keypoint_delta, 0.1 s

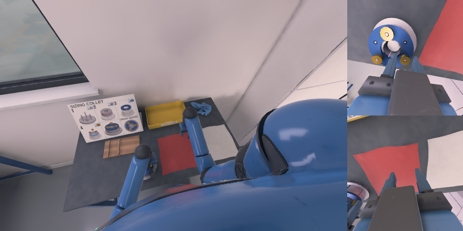R 86 759 396, -1 100 0, 97 1 24, 54. L -144 792 199, -1 100 0, 96 1 28, 42. Base. Camera 876, 0 81 58, 100 0 0

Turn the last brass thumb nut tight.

R500500500 L500500500496500499504500501 B500500500
